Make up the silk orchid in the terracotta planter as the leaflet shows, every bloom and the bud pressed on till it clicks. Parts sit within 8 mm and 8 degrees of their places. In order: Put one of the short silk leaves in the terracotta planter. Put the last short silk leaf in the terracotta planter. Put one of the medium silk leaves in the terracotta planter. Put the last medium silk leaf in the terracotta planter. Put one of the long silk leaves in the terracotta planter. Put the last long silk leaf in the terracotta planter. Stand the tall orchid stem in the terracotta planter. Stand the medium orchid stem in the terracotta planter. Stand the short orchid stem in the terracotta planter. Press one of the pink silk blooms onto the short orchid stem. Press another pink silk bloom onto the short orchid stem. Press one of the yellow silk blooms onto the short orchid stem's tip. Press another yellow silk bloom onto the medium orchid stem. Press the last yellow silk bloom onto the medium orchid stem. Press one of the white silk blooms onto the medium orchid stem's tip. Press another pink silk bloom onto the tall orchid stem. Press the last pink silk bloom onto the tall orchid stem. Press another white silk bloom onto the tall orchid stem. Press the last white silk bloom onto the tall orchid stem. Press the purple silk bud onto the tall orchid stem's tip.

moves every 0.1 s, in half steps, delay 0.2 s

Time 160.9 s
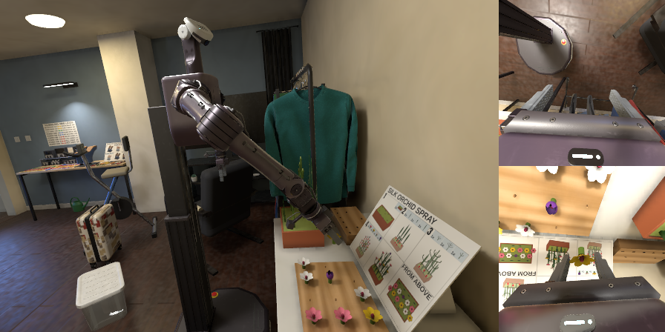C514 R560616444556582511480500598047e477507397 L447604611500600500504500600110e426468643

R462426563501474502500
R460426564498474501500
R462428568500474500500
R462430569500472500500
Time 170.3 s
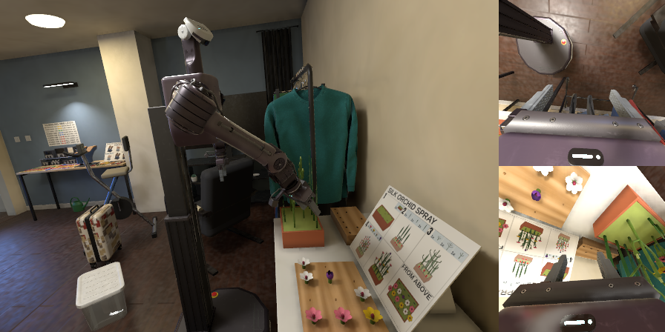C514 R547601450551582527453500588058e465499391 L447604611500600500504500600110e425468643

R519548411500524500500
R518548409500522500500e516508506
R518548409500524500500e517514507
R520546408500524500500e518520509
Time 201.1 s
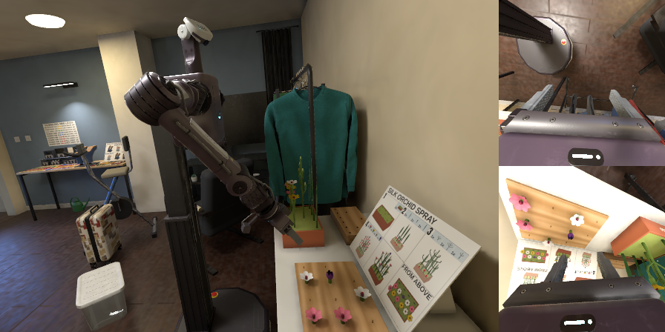C514 R524609422555582518469499595058e447492388 L447604611500600500504500600110e426468643

R489562412499532498500
R491566413499532498500e543536506
R493568417500532500500e552542510
R506562430500526500500
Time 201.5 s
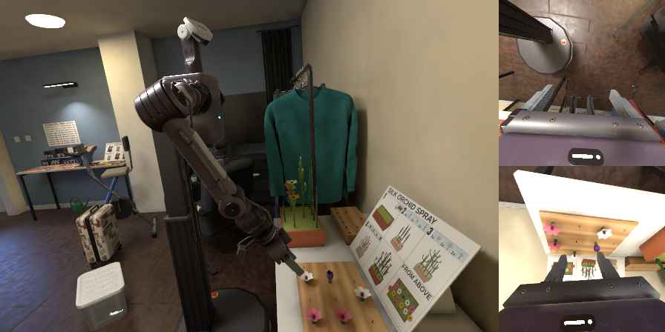C514 R522623403557582505492500600058e453498389 L447604611500600500504500600110e425468643

R508560452498518501500
R513544476497510499500
R512528492
R506512499
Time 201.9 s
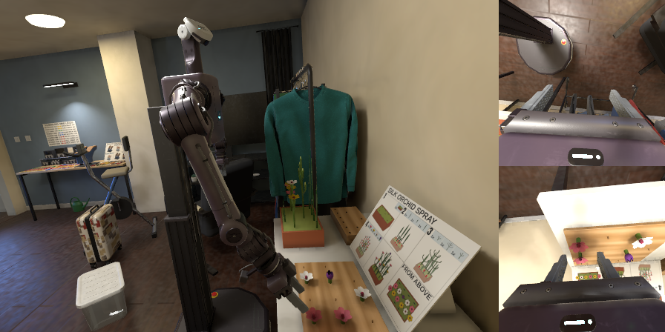C514 R524638389557582495509500600058e463508393 L448604611500600500504500600110e425468643

hold
hold
hold
hold
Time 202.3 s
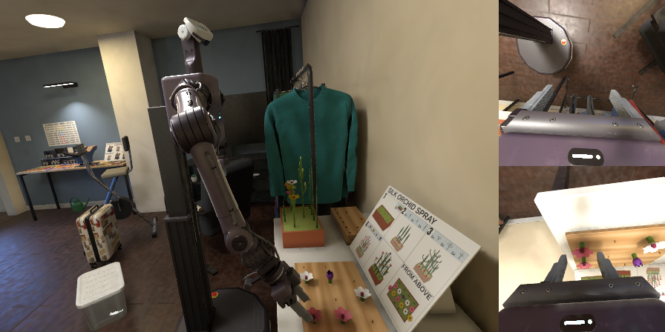C514 R525640388557582494510500600058e464510394 L447604611500600500504500600110e425468643

hold
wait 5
R499498503
hold
hold
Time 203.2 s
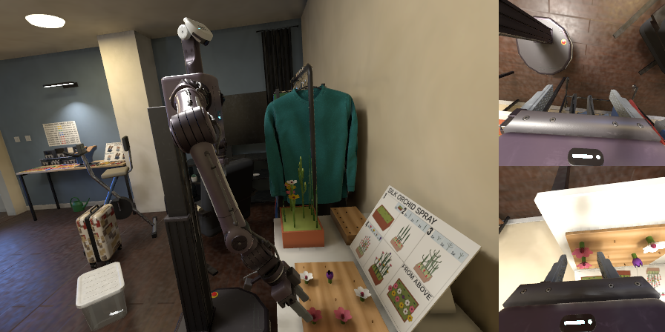C514 R525640388557582494510500600058e464510394 L447604611500600500504500600110e425468643

hold
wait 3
R506508499
R513518498
R518524500
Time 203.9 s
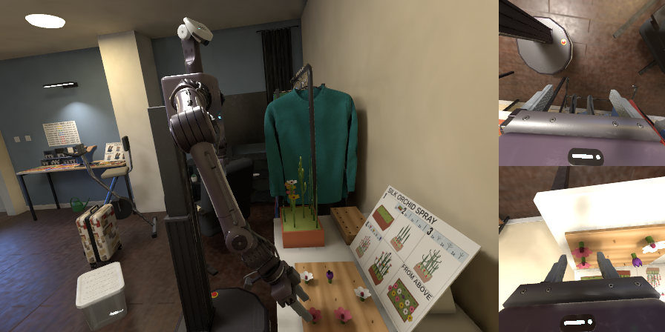C514 R526640388557582494510500600058e465511394 L447604611500600500504500600110e425468643

R518524500
R513520498
R508512498500500500500
R503506501
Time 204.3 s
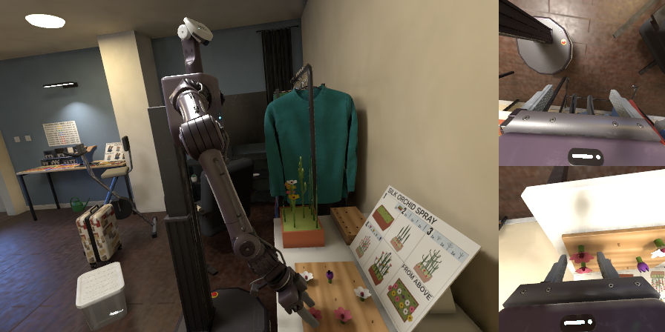C514 R530646388557582494510500600058e468517397 L448604611500600500504500600110e425468643

hold
R498498501
R500498500500500500460
R500498500500500500460
R498498501500500500460
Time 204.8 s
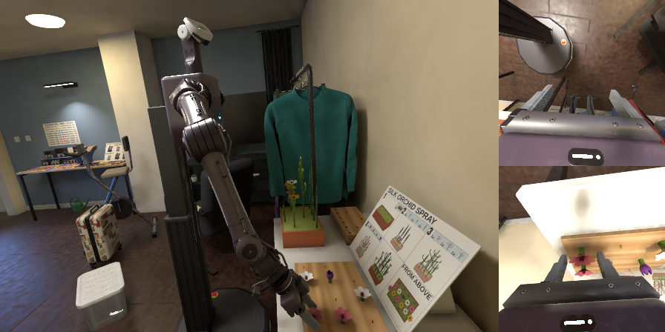C514 R530647388557582494510500600058e469518398 L447604611500600500504500600110e425468643

R498498501500500500460
R498498501500500500490
R498498501500500500490
R498498501500500500490
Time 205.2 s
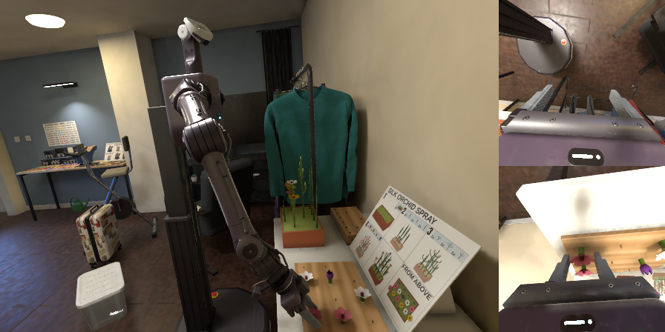C514 R530647388557582495510500600047e469517398 L447604611500600500504500600110e425468643

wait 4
R498484501
R500470504
R502462519500496500500
R504456540500490500500
R507444561501486502500
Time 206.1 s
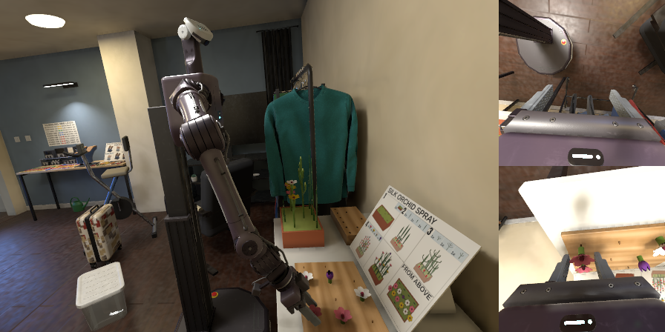C514 R530643389557582495509500600047e467513395 L447604611500600500504500600110e425468643

R512436576500482504500
R514432584500480504500e484454485
R513432587501478502500
R513434587499478503500
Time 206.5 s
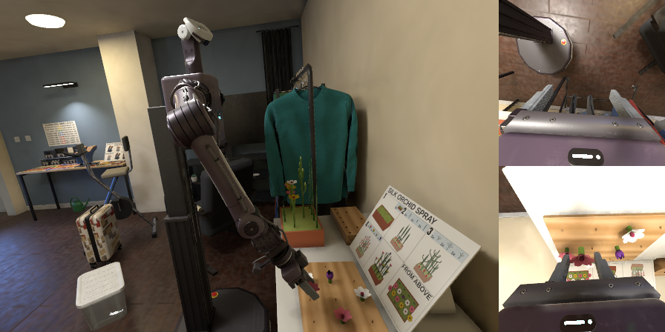C514 R533630403555583501497500600047e462502391 L447604611500600500504500600110e426468643

R511436588500480504500
R513436587500480504500
R516436588500480504500
R518438587500480504500
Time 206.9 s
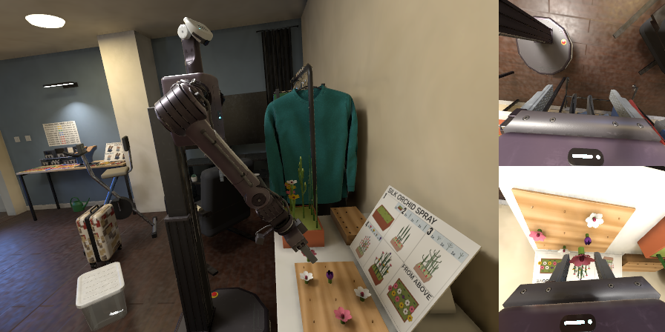C514 R536615423552585510481500598047e459497390 L447604611500600500504500600110e426468643

R519440589500478504500
R518442591499478503500
R517442590497480504500e541494507
R516442592500480504500e553492512
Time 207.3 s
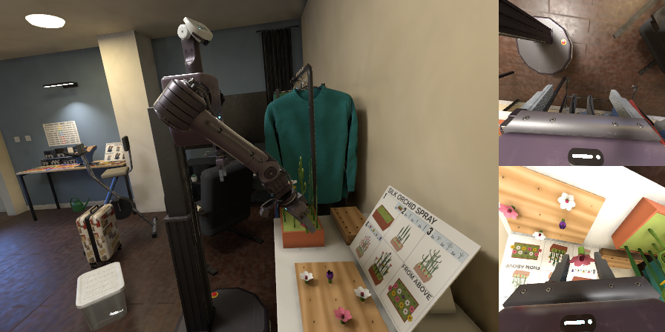C514 R541600445547586518464500593047e462496390 L448604611500600500504500600110e426468643

R515440591499482503500
R510438589499482503500
R507436588499482503500
R502434586498482501500
